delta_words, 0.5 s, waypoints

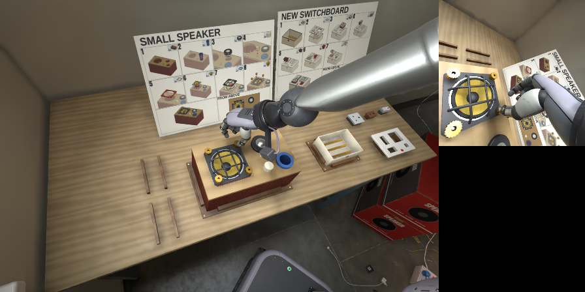R 78 462 304, 0 100 0, -84 0 54, 14, tips 13 21 105, 12 59 105, 6 37 62, -8 34 55. Base. Camera 630, 8 85 52, 100 -9 0

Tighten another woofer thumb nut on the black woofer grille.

R left 60 down 7 near 20 ccw 21 close 1t501500500i499499499m500499499r500500499 B500500500
